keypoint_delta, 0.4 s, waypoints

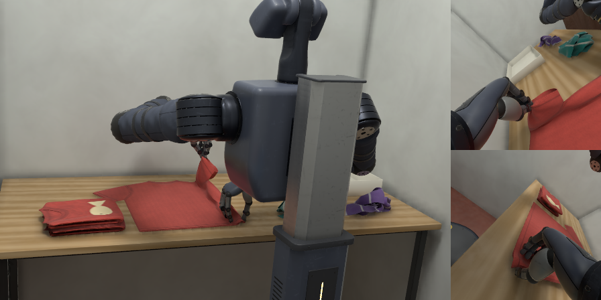R 69 594 1532, -4 100 -1, -95 -4 -31, 26, tips 15 13 125, 21 56 125, 4 52 125, -12 52 122, -28 53 109. L -41 481 1815, 22 97 8, -92 23 -31, 0, tips 13 -44 123, 22 -49 125, 4 -50 127, -12 -47 122, -27 -49 109. Base. Camera 610, 2 24 97, 100 -7 0

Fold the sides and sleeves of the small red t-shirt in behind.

R500503500479500493520501507t501505499i500492500m500495500r500496500l500497500 L501501500498499500498500500t509459473i495526486m501515491r500500500l500500500 B500500500
